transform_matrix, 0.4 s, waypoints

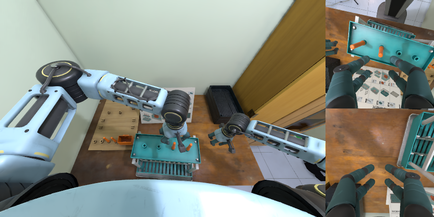R 334 -300 209, 0 0 -100, -9 100 0, 22, tips 19 -19 131, 19 19 131, -19 19 131, -19 -19 131. L 290 -43 377, 0 -6 -100, -23 97 -6, 42, tips 19 29 131, 19 -29 131, -19 -29 131, -19 29 131. Base. Camera 125 0 829, 57 2 -82, 3 -100 0
right matrix: -0.996 -0.088 0.002 0.334 -0.088 0.996 0.000 -0.300 -0.002 0.000 -1.000 0.209; gripper: 0.022; thumb: 0.019 -0.019 0.131; index: 0.019 0.019 0.131; middle: -0.019 0.019 0.131; ring: -0.019 -0.019 0.131
left matrix: -0.974 -0.225 -0.002 0.290 -0.225 0.973 -0.058 -0.043 0.015 -0.056 -0.998 0.377; gripper: 0.042; thumb: 0.019 0.029 0.131; index: 0.019 -0.029 0.131; middle: -0.019 -0.029 0.131; ring: -0.019 0.029 0.131
base: 0.000 0.000 0.000

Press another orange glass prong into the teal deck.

right matrix: -0.997 -0.081 0.000 0.334 -0.081 0.997 -0.003 -0.299 0.001 -0.003 -1.000 0.209; thumb: 0.019 -0.019 0.130; index: 0.019 0.020 0.131; ring: -0.019 -0.020 0.131
left matrix: -0.943 -0.332 0.004 0.318 -0.332 0.942 -0.047 0.008 0.012 -0.045 -0.999 0.387; gripper: 0.041; middle: -0.019 -0.030 0.131
